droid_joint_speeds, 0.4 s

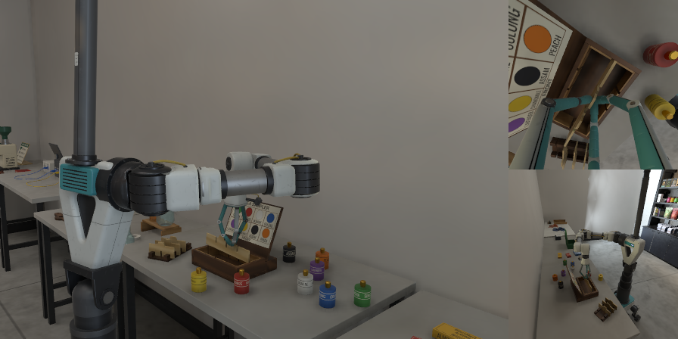R joints 97 42 -94 101 -87 80 70, 519 -78 108, 4 13 -99, -98 20 -2, 1, tips 0 -8 199, 5 4 199, -4 4 199. Torso joints 308. Base. Camera -657 -987 610, 81 56 -16, 57 -82 1

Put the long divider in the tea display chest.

[0.00, -0.02, 0.00, -0.02, -0.01, 0.01, -0.01, 0.95, 0.000, 0.000, 0.000, 0.000, 0.000, 0.000, 0.000, 0.000, 0.000, 0.000, 0.000, 0.000, 0.000]
